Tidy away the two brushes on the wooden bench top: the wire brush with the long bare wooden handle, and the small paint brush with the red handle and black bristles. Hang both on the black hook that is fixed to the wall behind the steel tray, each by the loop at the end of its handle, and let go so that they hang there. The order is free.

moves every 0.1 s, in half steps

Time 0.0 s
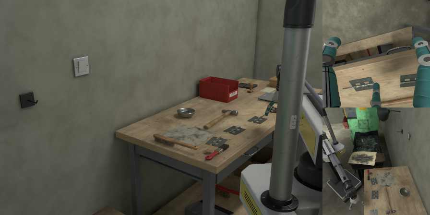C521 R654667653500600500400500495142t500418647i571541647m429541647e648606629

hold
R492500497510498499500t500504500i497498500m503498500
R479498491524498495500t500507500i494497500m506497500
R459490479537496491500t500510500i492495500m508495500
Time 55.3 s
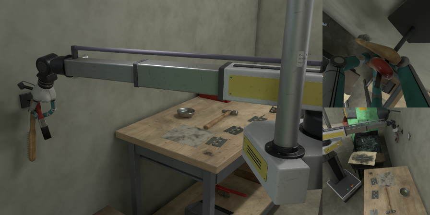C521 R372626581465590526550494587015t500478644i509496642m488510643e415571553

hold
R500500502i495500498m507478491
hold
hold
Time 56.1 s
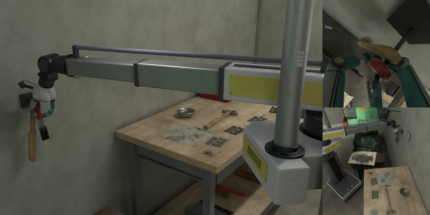C521 R372626581464590523550498587014t500478645i508498642m488510643e416571554

Rt500499500i500500499m499500500
Ri501500500
R502500500t500499500
Ri501500500m498500500
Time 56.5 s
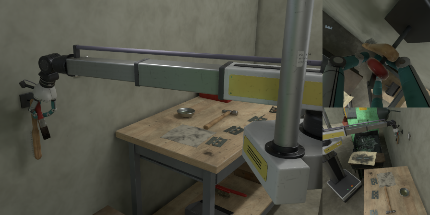C521 R372626581464590522550499586018t500475645i509499642m487511643e416571555

Rt500498499i503501500m496501500
Rt500493500i509507502m490503502
Rt500487501i519515503m486505503
Rt500487502i525520503m486506503
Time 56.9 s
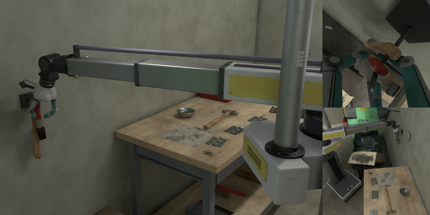C521 R372626581464590522550499587029t500471645i514503643m481513644e416571555

Rt500492501i517514502
Rt500498500i508507501m494503501
R504500498t500501500i501501501
R514500486t500502500
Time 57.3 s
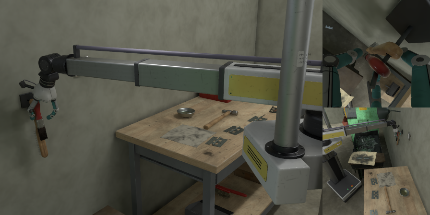C521 R372626581464590522550499587059t500461646i533519646m469518646e416571555

R531500472t500502500i499500500
R545500460i499500500
R553500453
R556500451
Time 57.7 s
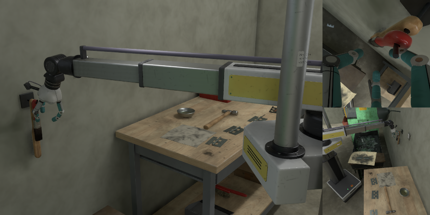C521 R381626573464590522550499586058t500463646i532519646m468519647e425571548

R556500449
R556500449
R554500451
R544500462
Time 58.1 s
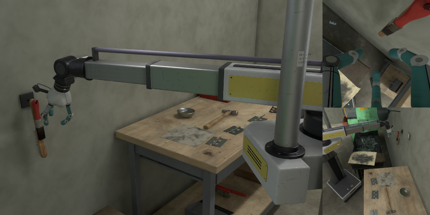C521 R392626563463590522550499587058t500463646i532519646m468519647e437571537

R531500474
R517502488
hold
R500500500
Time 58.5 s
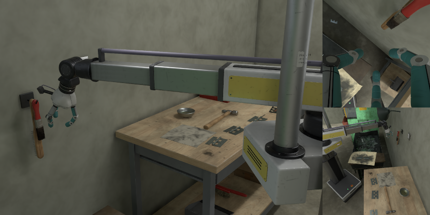C521 R397626559463590522550499586058t500463646i532519646m468519647e441571534

hold
hold
hold
hold
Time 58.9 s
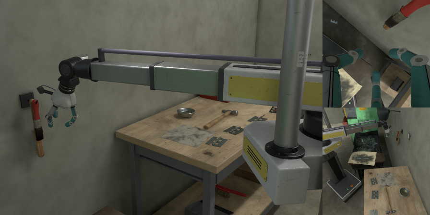C521 R397626559463590522550499587058t500463646i532519646m468519647e441571534

hold
hold
hold
hold
